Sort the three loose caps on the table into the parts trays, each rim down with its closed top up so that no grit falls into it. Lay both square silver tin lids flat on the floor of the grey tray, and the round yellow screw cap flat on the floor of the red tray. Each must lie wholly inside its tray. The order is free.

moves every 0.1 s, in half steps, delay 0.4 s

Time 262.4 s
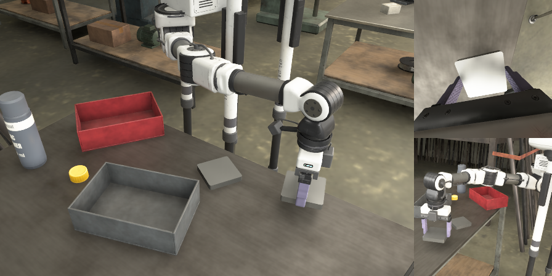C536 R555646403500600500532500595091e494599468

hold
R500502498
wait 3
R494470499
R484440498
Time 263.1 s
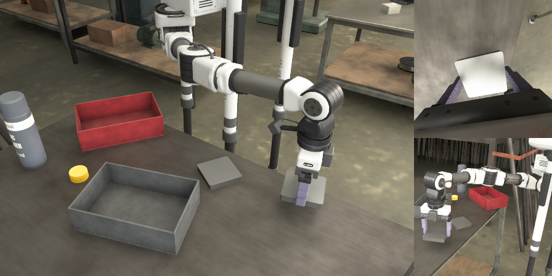C536 R555646403500600500532500595091e494599468

R455422496498498500500
R424430492
R399452487
R389474486
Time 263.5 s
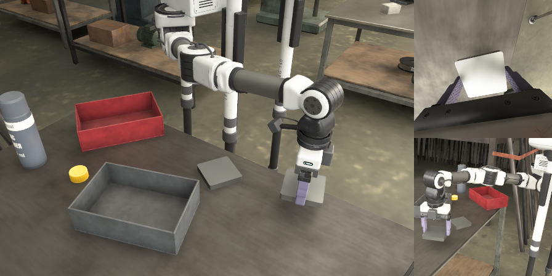C536 R554643402500600500532500595091e494599468

R383490487502498500500
R383496487
R381500487
R381500487
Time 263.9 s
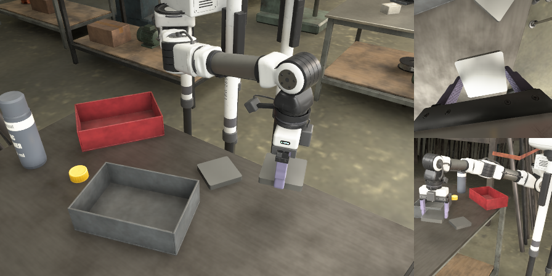C536 R538630401500600499532501595091e483591468

R381500487500498500500
R383500485
R383504485500498500500
R385508487
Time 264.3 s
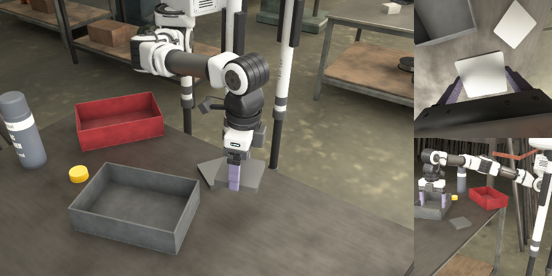C536 R514630398500600500531500595091e463590468

R390522488502498502500
R402540489
R436564492500498500500e459540507
R469578498
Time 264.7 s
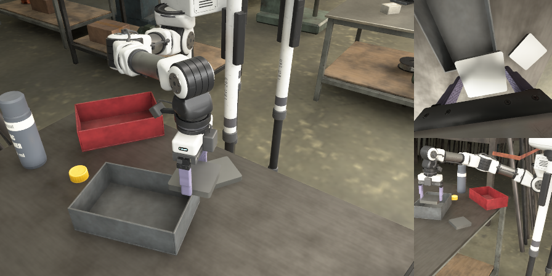C536 R490630395500600499529500596091e447591471

R492578499
R498568500
R502558500
R500548500
